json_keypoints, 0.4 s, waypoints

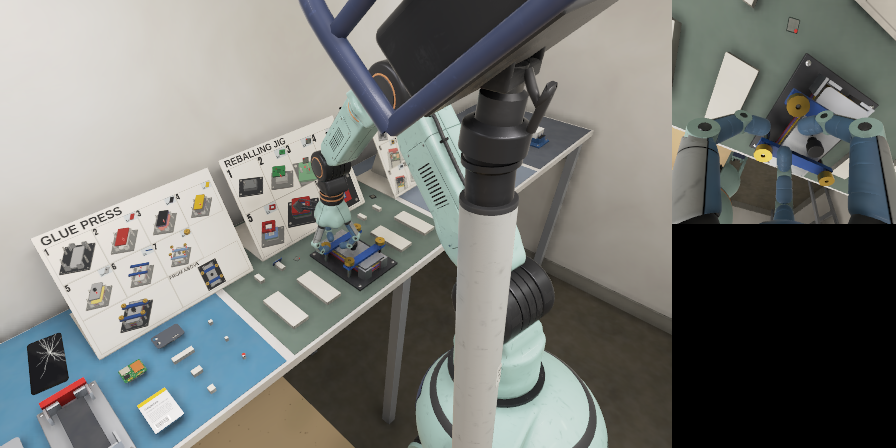R 451 -145 78, 0 0 -100, -10 -99 1, 34, tips 0 -25 133, 22 12 133, -21 13 132. Base. Camera -145 566 839, 51 -62 -59, -78 -63 -1
{"arm": {"points": [451.4, -144.9, 197.5, 453.7, -118.8, 77.4, 448.2, -172.2, 77.6], "thumb": [0.0, -25.0, 132.6], "index": [21.8, 12.4, 132.7], "middle": [-21.2, 12.6, 132.4]}, "base": [0.0, 0.0, 0.000]}

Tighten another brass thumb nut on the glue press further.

{"arm": {"points": [415.5, -141.0, 197.4, 396.2, -121.3, 77.5, 433.5, -160.6, 77.3], "thumb": [0.0, -24.6, 132.3], "index": [22.0, 12.6, 132.9], "middle": [-20.7, 13.0, 132.1]}}
